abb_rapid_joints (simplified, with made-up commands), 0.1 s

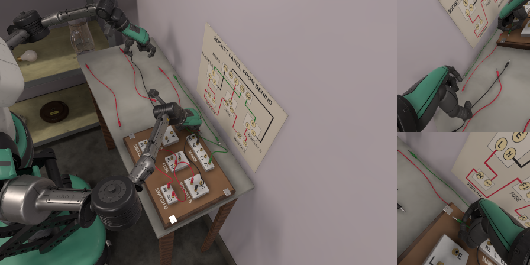R joints 118 40 -109 93 72 -52 53, 648 -118 38, 0 3 -100, 98 17 1, 0, tips 18 36 107, 19 53 108, 7 45 63, -10 43 57, -22 41 51. L joints 89 53 -54 99 74 -79 15, 604 204 140, 0 0 -100, -90 43 0, 37, tips 15 -11 112, 15 -82 114, 7 -43 74, -10 -40 66, -21 -39 60. Torso joints 151. Base. Camera 312 -644 900, 35 46 -82, 87 -48 10
T_ROB_R: MoveAbsJ [118.1,40.0,-109.1,93.0,71.6,-51.8,53.2], v10, fine, tool0;
T_ROB_R: g_MoveTo 0.0;
T_ROB_R: Set_thumb [17.8,35.9,106.9];
T_ROB_R: Set_index [18.8,53.4,108.3];
T_ROB_R: Set_middle [6.7,45.0,63.3];
T_ROB_R: Set_ring [-9.7,42.8,56.5];
T_ROB_R: Set_little [-22.0,41.5,51.2];
T_ROB_L: MoveAbsJ [89.1,53.1,-54.3,99.1,74.1,-78.8,15.0], v10, fine, tool0;
T_ROB_L: g_MoveTo 36.7;
T_ROB_L: Set_thumb [15.0,-11.0,112.2];
T_ROB_L: Set_index [15.0,-82.0,113.6];
T_ROB_L: Set_middle [6.6,-43.4,73.8];
T_ROB_L: Set_ring [-10.0,-40.3,66.0];
T_ROB_L: Set_little [-21.5,-38.8,59.5];
Set_torso [151.4];
Set_base [0.0,0.0,0.0];

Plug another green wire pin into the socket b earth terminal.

T_ROB_R: MoveAbsJ [117.3,40.1,-109.4,92.9,70.9,-51.2,53.5], v60, fine, tool0;
T_ROB_R: Set_thumb [18.4,43.3,103.2];
T_ROB_R: Set_index [19.9,46.6,104.4];
T_ROB_R: Set_ring [-9.8,42.9,56.4];
T_ROB_R: Set_little [-21.5,41.6,51.9];
T_ROB_L: Set_thumb [14.6,-10.8,112.9];
T_ROB_L: Set_middle [6.5,-43.1,73.2];
T_ROB_L: Set_ring [-10.0,-40.3,65.6];
T_ROB_L: Set_little [-20.8,-38.8,58.8];
Set_base [0.0,0.1,0.0];
